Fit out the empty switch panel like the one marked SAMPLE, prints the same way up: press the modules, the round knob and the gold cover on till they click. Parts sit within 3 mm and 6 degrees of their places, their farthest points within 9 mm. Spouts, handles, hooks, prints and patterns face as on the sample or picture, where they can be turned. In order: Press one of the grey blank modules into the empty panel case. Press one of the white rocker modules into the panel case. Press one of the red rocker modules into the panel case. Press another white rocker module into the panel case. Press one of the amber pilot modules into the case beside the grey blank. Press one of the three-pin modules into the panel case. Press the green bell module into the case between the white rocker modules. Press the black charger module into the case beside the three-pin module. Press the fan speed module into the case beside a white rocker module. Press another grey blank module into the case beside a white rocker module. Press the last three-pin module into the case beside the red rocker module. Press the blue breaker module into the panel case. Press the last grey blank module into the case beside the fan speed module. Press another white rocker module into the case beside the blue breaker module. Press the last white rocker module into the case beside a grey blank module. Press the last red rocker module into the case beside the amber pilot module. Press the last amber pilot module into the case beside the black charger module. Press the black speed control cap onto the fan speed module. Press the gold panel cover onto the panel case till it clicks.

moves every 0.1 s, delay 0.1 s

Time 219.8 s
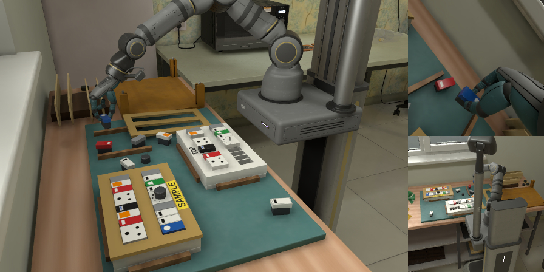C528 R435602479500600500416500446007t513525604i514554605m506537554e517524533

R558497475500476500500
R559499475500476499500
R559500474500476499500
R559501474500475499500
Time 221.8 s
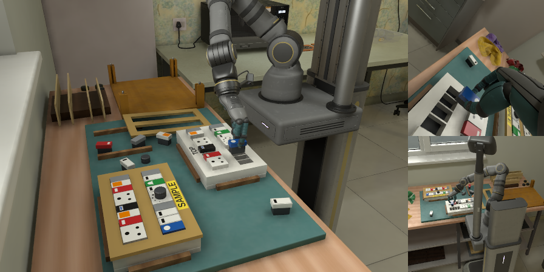C528 R527603441499600500530501405008t513525604i514554605m506538552e520521535

R509505496
hold
R501501500499499500500
hold
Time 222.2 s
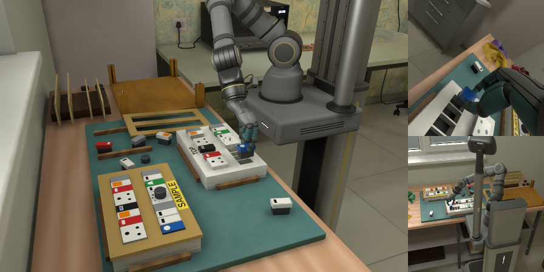C528 R529604440500600500534500406008t513525604i514554605m506538552e519522533

hold
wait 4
R498499501
Rt502513496
hold
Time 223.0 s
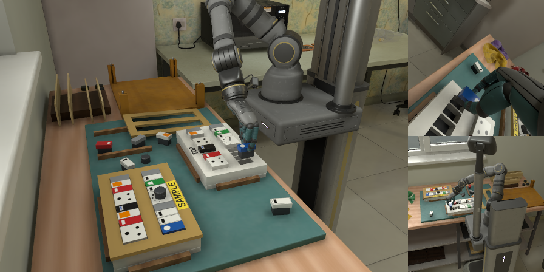C528 R529604440500600500535500406008t513525604i514554605m506538552e519522534

hold
hold
R500502500499502500500
R501504500499503499500
R501506500
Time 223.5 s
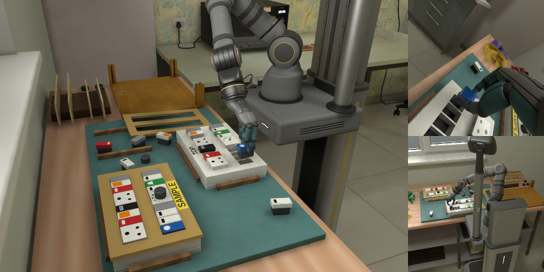C528 R529605440500600499533499406008t514525604i514554605m506538552e519522534

R500508500
R500510501
R500511501
R500510501
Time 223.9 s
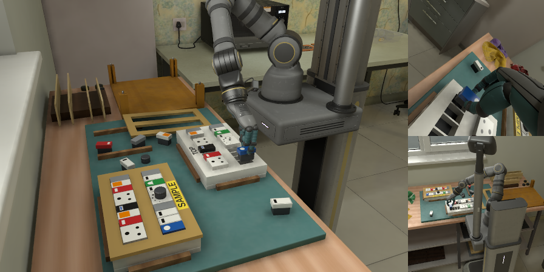C528 R530607440501600499532499405008t514525604i514554605m506538552e518522532

R499508500
R499505500
hold
R500501501
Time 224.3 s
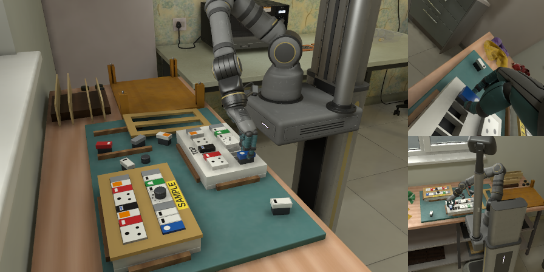C528 R529610440501600499532499405008t514525604i514554605m506538552e518523531

hold
hold
hold
R500502500t503521492i503479491m500500501
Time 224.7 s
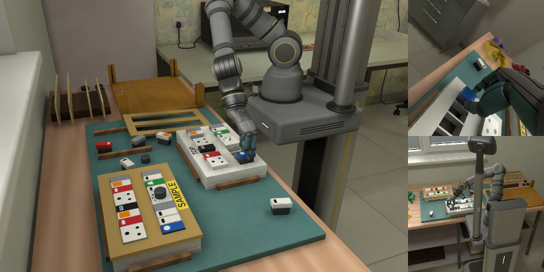C528 R530610440501600499532499405008t514525604i514554605m506538552e518523532

R500504500t504530486i505470485
R500507500t504531485
R499509500i505470484
R499511501
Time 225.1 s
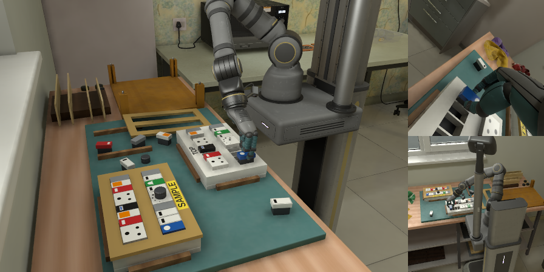C528 R530610440501600499532499405007t514526604i513553605m506538553e517523531

R499513501m500500499
R500512500
R500513501
R500514500500500500500
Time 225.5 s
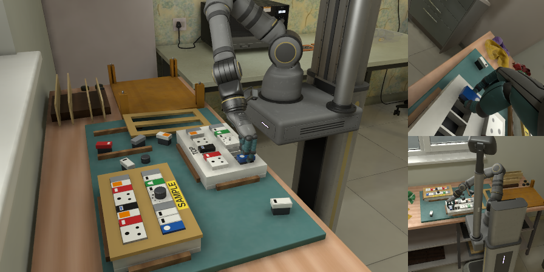C528 R530613440500600498532498405007t514526604i514553605m506538552e517524530

hold
hold
R499509501
R499505501
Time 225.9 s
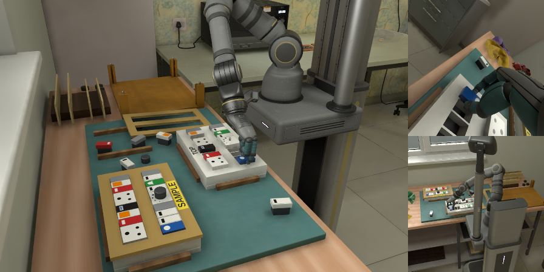C528 R530614440500600498532498405007t514525604i514552604m506538552e517524529

R499501501
R499500501
hold
hold
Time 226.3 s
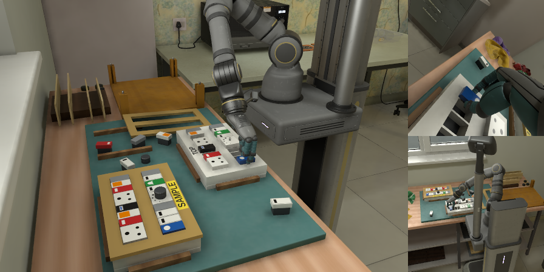C528 R530613440500600498532498405007t514526604i514552604m506538552e517524530

hold
R500500501t502524490i503477490
Rt501509498i501492498
Rt500499500i500501500
R500499500t500499500
R499495500t500498500i500501500
R499490501t500498500i500501500
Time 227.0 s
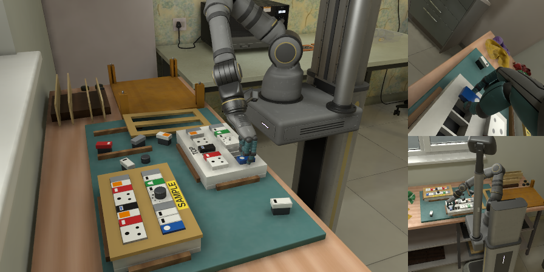C528 R530613440500600499532498405010t513524604i514555605m506538552e517524530

R496485502500502500500t500493500i500506500m500500502
R491483505500504500500t499488500i499513500m500499505
R476485512500509500500t499486500i499515500
R461489520500514500500i499510500m500500505
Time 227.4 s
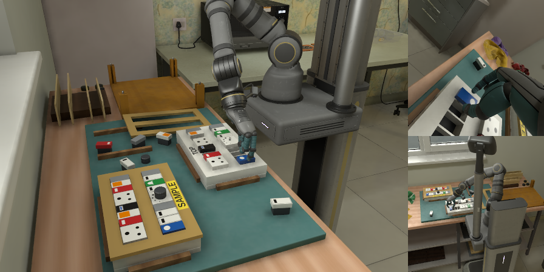C528 R528609440500600499530499405023t513515604i514564605m506537555e519522533

R448493526500518500500m500500505
R442496529500520500500m500500505
R439499530501521500500i500501500
R438500531501521500500
